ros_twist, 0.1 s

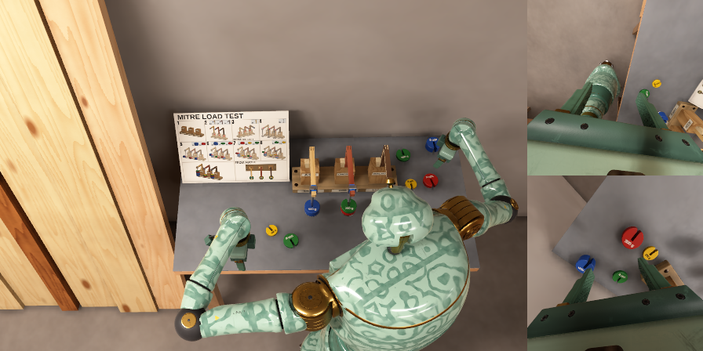R 360 -535 131, 17 2 -99, -50 86 -7, 78. L 332 301 310, -6 0 -100, 83 -56 -5, 78. Base. Camera -291 501 1961, 44 -21 -87, -50 -86 -5

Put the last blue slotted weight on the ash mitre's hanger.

right_twist: {linear: {x: 0.160, y: -0.116, z: -0.094}, angular: {x: 0.12, y: -0.26, z: -1.53}}
right_gripper: {position: 0.078}
left_twist: {linear: {x: 0.000, y: 0.000, z: 0.000}, angular: {x: 0.00, y: 0.00, z: 0.00}}
left_gripper: {position: 0.078}
cmd_vel: {linear: {x: 0.000, y: 0.000}, angular: {z: 0.00}}
